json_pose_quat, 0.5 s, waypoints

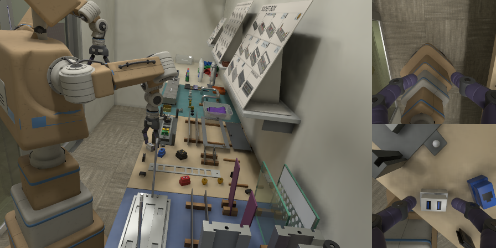R 415 -132 30, 0 -1 -100, -2 -100 1, 48, tips 0 -32 146, 0 32 147. L 346 237 282, 0 0 -100, 71 -70 0, 45, tips 0 31 146, 0 -31 146. Base. Camera -255 -967 627, 67 62 -40, 71 -69 12
{"right": {"position": [0.415, -0.132, 0.030], "rotation": [0.004, 1.000, -0.009, 0.002], "gripper": 0.048, "thumb": [0.000, -0.032, 0.146], "index": [0.000, 0.032, 0.147]}, "left": {"position": [0.346, 0.237, 0.282], "rotation": [0.002, 0.922, 0.386, 0.001], "gripper": 0.045, "thumb": [0.000, 0.031, 0.146], "index": [0.000, -0.031, 0.146]}, "base": [0.000, 0.000, 0.000]}

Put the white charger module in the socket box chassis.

{"right": {"position": [0.416, -0.132, 0.030], "rotation": [0.003, 1.000, -0.009, 0.003], "gripper": 0.017, "thumb": [0.000, -0.019, 0.144], "index": [0.000, 0.014, 0.144]}, "left": {"index": [0.000, -0.031, 0.147]}}
